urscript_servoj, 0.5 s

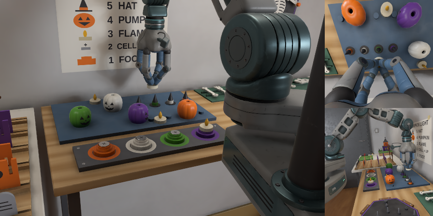R joints -69 56 38 83 0 59 -39, 561 261 90, 0 0 -100, 62 79 0, 4, tips 0 -10 157, 11 0 157, 0 13 158, -11 0 157. Torso joints 551. Camera -353 440 377, 90 -21 -38, -21 -98 4
servoj([-1.2093, 0.9780, 0.6622, 1.4440, -0.0056, 1.0343, -0.6721])
rq_move(249)
set_thumb([0.000, -0.010, 0.157])
set_index([0.011, 0.000, 0.157])
set_middle([0.000, 0.013, 0.158])
set_ring([-0.011, 0.000, 0.157])
set_torso([0.551])

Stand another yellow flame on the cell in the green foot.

servoj([-1.4947, 1.2575, 0.3968, 1.8765, -0.0030, 0.8706, -0.6691])
rq_move(255)
set_thumb([0.000, 0.003, 0.151])
set_index([-0.006, 0.000, 0.147])
set_middle([0.000, -0.006, 0.146])
set_ring([0.006, 0.000, 0.146])
